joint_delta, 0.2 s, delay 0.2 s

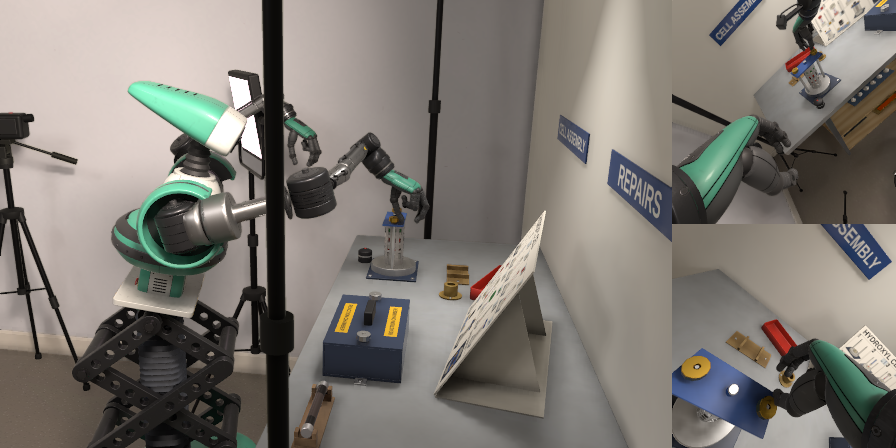R joints 118 7 -88 73 62 -90 78, 630 40 175, 7 -2 -100, 96 -25 8, 26, tips 13 29 123, 24 70 126, 6 70 125, -10 41 61, -22 40 55. L joints 85 110 -36 115 120 -84 -8, 362 401 261, -1 -1 -100, -91 41 1, 34, tips 15 -23 124, 24 -71 125, 6 -71 125, -10 -40 66, -22 -39 60. Torso joints 172. Base. Camera 284 -1587 629, 9 96 -28, 100 -9 1

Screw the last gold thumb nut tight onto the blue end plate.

R500505508558501469541511t501489501m500500500r500500499l500500500 L499499499499499500499499t500500500m500501499r500500500l500500500 B500500500
